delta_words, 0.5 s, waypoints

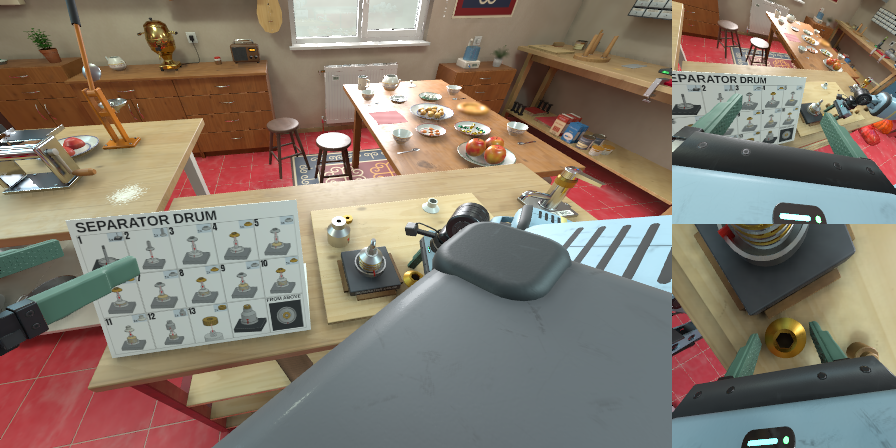R 203 557 382, -31 95 4, 12 0 99, 68. L -261 208 162, 32 38 87, 95 -12 -29, 110. Base. Head -38 44. Camera 584, 0 69 72, 100 0 0

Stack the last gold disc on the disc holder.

R up 2 tipaway 0 close 19 L right 0 B500500500
